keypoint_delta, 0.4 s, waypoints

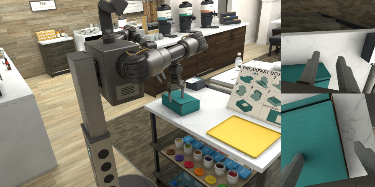R 179 624 1271, 1 100 1, -89 1 -45, 88. L 113 572 1517, 39 90 19, 81 -43 40, 30. Base. Camera 719, -4 41 91, 99 10 0

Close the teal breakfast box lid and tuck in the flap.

R500510500494500498502499502 L561527537556431526576461536 B500500500
